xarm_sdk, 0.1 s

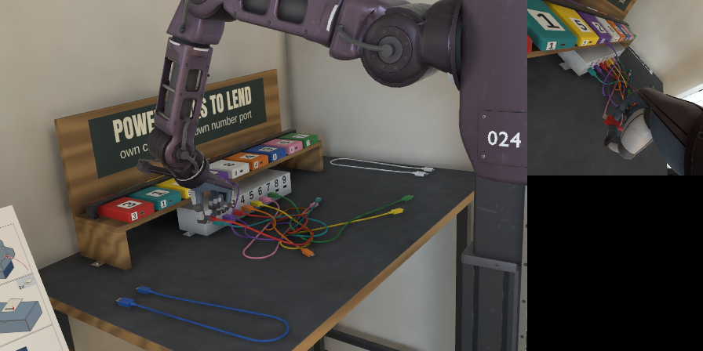R 18 -582 937, 0 0 -100, -100 -8 0, 2, tips 14 29 90, 17 49 92, 5 38 53, -9 36 47, -18 35 43. Base. Camera 756 123 1322, -76 -59 -29, -59 80 -9
arm.set_servo_cartesian([18.4, -582.5, 936.6, -180.0, 0.3, -85.6])
arm.set_gripper_position(21)
arm.move_thumb(14.4, 29.0, 90.4)
arm.move_index(16.6, 49.1, 91.6)
arm.move_middle(5.1, 38.1, 52.7)
arm.move_ring(-8.8, 35.9, 46.8)
arm.move_little(-18.3, 34.9, 43.0)
base.move(0.0, 0.0, 0.0)

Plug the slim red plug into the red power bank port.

arm.set_servo_cartesian([13.4, -583.7, 941.9, -179.9, 0.3, -90.6])
arm.set_gripper_position(0)
arm.move_thumb(17.4, 39.0, 84.4)
arm.move_index(17.1, 40.3, 86.4)
arm.move_middle(5.1, 38.1, 52.6)
arm.move_ring(-9.0, 36.1, 46.5)
arm.move_little(-17.9, 34.8, 43.0)
base.move(-0.1, -0.1, 0.0)
